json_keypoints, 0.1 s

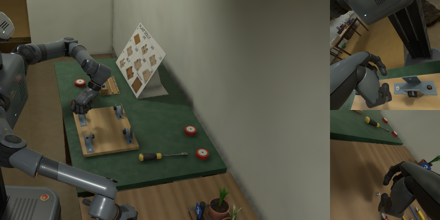R 623 -507 836, 6 -2 -100, 71 71 2, 9, tips 17 28 107, 26 65 108, 6 44 75, -13 40 66. L 385 96 894, 1 0 -100, 70 71 0, 8, tips 17 -29 108, 25 -64 109, 6 -43 74, -13 -40 67. Base. Camera 644 -1416 2022, 7 81 -58, 100 -2 9
{"right": {"points": [615.8, -504.6, 955.7, 612.2, -517.7, 835.6, 632.8, -497.0, 836.2], "thumb": [16.9, 28.4, 107.3], "index": [25.6, 64.6, 108.5], "middle": [5.6, 43.7, 75.3], "ring": [-13.1, 40.1, 66.3]}, "left": {"points": [384.3, 96.2, 1013.8, 394.8, 105.6, 893.8, 375.3, 85.8, 893.7], "thumb": [17.1, -29.2, 107.9], "index": [25.5, -63.7, 108.9], "middle": [5.6, -43.4, 74.4], "ring": [-13.1, -40.2, 66.6]}, "base": [0.0, 0.0, 0.000]}

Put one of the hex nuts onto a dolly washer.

{"right": {"points": [607.8, -503.3, 945.6, 614.9, -520.9, 826.2, 632.7, -497.6, 827.4], "thumb": [17.3, 28.3, 107.9], "index": [25.4, 64.8, 108.5], "middle": [5.6, 43.7, 75.4], "ring": [-13.3, 40.5, 66.0]}, "left": {"points": [384.4, 96.2, 1013.8, 395.0, 105.7, 893.8, 375.3, 85.8, 893.7], "thumb": [17.2, -29.0, 107.9], "index": [25.2, -63.8, 108.9], "middle": [5.6, -43.8, 74.1], "ring": [-13.4, -39.9, 66.4]}}
